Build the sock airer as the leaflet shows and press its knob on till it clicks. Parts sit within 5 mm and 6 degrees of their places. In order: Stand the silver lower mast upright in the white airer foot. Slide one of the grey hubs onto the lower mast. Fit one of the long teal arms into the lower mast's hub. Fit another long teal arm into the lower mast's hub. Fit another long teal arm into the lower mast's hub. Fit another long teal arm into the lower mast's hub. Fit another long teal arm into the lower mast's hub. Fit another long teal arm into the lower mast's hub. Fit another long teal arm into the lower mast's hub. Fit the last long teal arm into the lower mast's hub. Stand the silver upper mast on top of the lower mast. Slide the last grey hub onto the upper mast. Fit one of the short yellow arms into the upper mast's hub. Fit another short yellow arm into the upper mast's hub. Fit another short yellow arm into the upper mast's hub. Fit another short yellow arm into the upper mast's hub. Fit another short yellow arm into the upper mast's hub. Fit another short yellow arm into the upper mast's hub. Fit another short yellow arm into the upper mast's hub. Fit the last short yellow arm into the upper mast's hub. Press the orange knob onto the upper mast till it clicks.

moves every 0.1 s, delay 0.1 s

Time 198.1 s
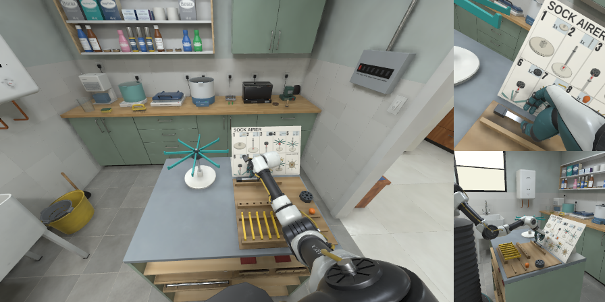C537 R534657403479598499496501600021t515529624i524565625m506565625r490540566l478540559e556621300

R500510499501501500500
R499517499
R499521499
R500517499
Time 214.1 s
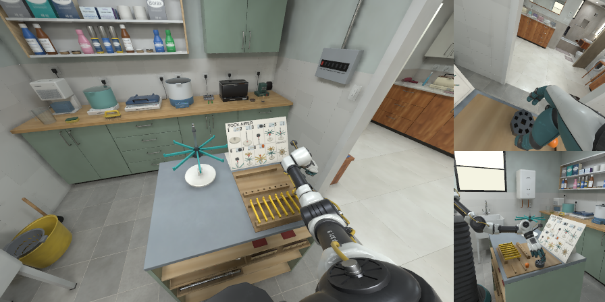C537 R609656406495596527599500517073t515503625i524591626m506591625r490540566l479539559e569609308

R498510497
R498517497
R499520497
R499515498500501500500
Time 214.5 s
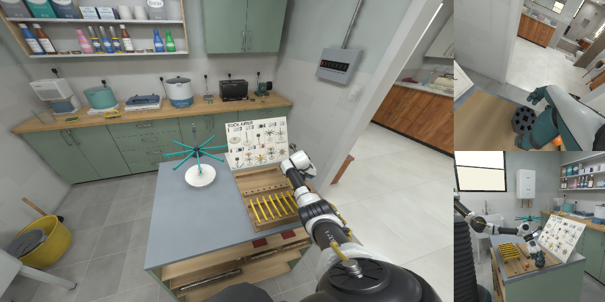C537 R609662405495596527599500517073t515503625i524591626m506591625r490540566l479539559e567609308

R499509498
R499504498
hold
hold
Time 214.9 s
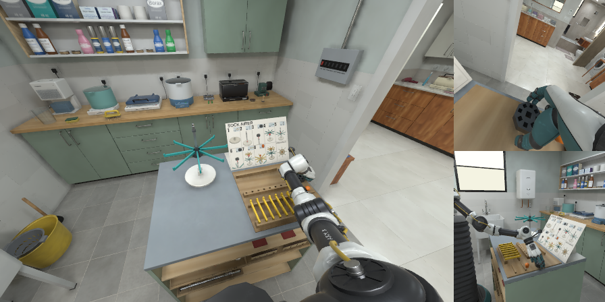C537 R609667405495596527599500516073t515503625i524591626m506591625r490540566l479539559e565609309

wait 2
Rt500504500i500496500m500495500
hold
Rt500504500i500496500m500495500
Rt500504500i500496500m500495500
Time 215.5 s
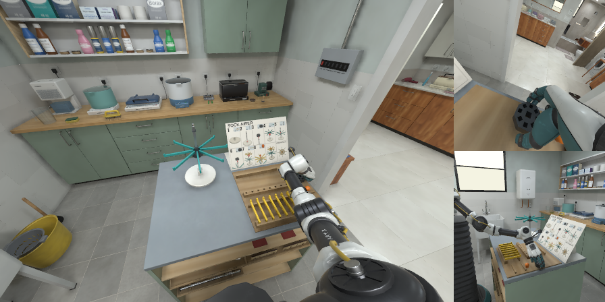C537 R609667405496596527599500516066t515506625i524587626m506587625r490540566l479539559e565609309

Rt500504500i500496500m500495500
Rt500504500i500496500m500495500
Rt500504500i500496500m500495500
Rt500499500i500495500m500499500
Ri500495500
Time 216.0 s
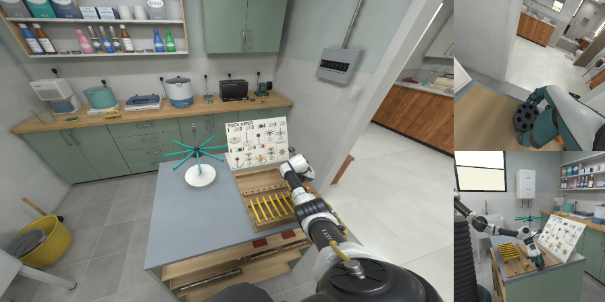C537 R609667405496596527599500516057t515510625i524582626m506581626r490540566l479539559e565609309

Rt500501500i499500500m500499500
Rt500508499i499499499m500496499r500500499
Rt500513499i499497499m500494498r500500497l500500497
R499494498t500513499i500495499
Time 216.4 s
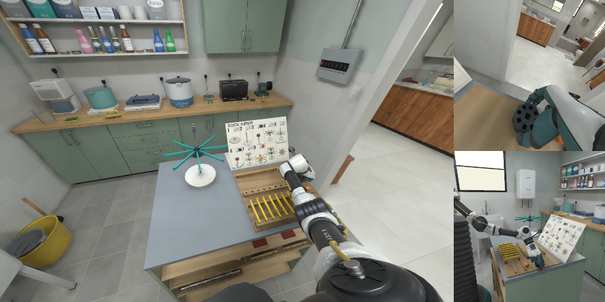C537 R609667405496596527599500516057t515509624i523581626m506581626r490540566l479539559e565609309

R499487498t501513499i500493500m500493499r500500497
R496479500500498500500r500500497l501501498
R490472504498495499500l501501498
R480469509497491499500m500493499r500500497l501501498
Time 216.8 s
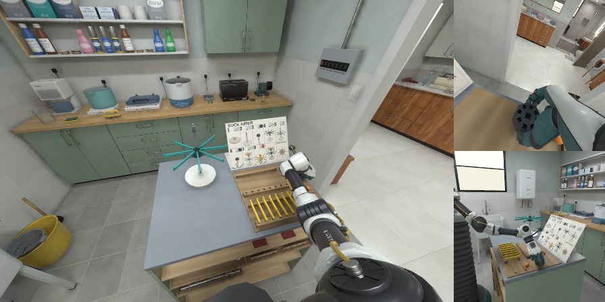C537 R609663405495596527599500517055t515511624i524580625m506580625r490540562l479540556e566609308

R469466513497488500500r500500497l500500498
R459464515497486501500
R452463516498485501500r500501497l500500498
R449464515498484501500
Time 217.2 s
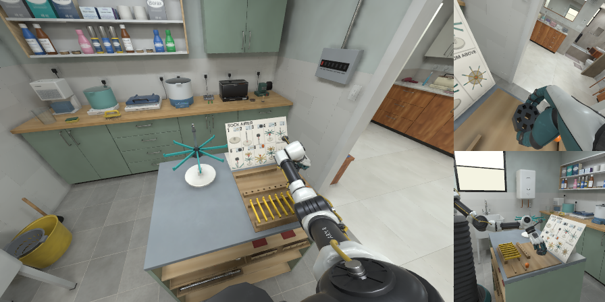C537 R596649411492597522594501533055t515510624i524580626m506580625r490540559l479540553e564608311

R447464514499484501500
R447464512499485501500r500501499l500501499
R447464510499485501500
R447464509499484501500
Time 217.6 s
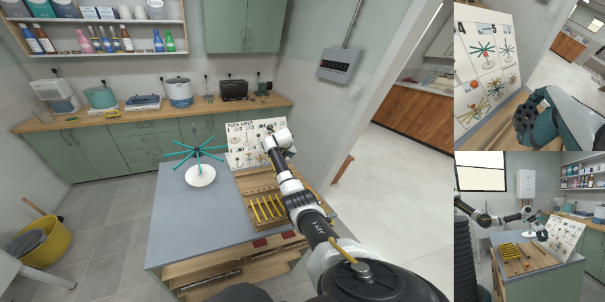C537 R571633418485598516583503556055t515510624i524580626m506580625r490541557l478541552e552604317

R447464507500484501500r499501499
R446463506500484501500
R446464504500485502500
R446464503500485502500
